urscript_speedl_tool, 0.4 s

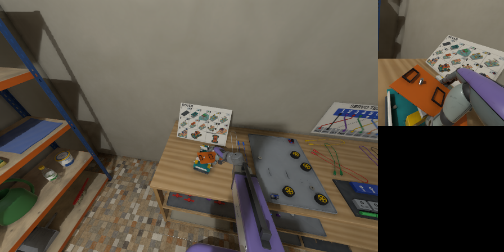R 156 800 600, -39 90 16, -24 -27 93, 78, tips 15 1 122, 23 94 122, 6 94 123, -8 29 70, -17 30 61. Base. Camera 1680, 0 65 76, 100 0 0

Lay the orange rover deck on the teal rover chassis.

speedl(in_tool([0.002, 0.001, -0.010, 0.11, -0.17, -0.01]), a=5)
rq_move(81)
set_thumb([0.000, 0.000, 0.000])
set_index([0.000, 0.000, 0.000])
set_middle([0.000, 0.000, 0.000])
set_ring([0.000, 0.000, -0.009])
set_little([0.000, 0.000, -0.004])
set_base([0.000, 0.000, 0.000])
